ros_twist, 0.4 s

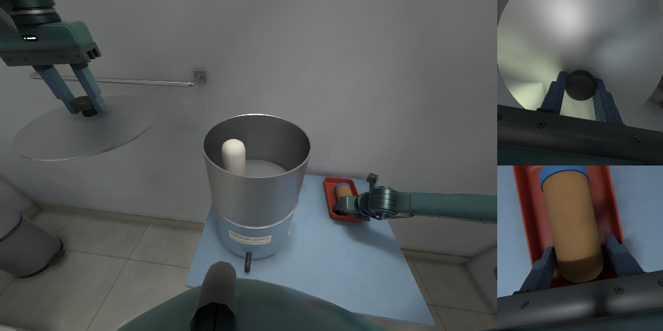R 450 -411 688, 48 -13 -86, -26 -96 0, 66. L 476 245 1101, 0 -1 -100, 0 100 -1, 35. Base. Camera 112 -10 1252, 73 -9 -68, -13 -99 0

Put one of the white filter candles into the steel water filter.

right_twist: {linear: {x: 0.006, y: 0.005, z: 0.111}, angular: {x: -0.09, y: 0.05, z: 0.19}}
right_gripper: {position: 0.067}
left_twist: {linear: {x: 0.000, y: 0.000, z: 0.000}, angular: {x: 0.00, y: 0.00, z: 0.00}}
left_gripper: {position: 0.000}
cmd_vel: {linear: {x: 0.000, y: 0.000}, angular: {z: 0.000}}
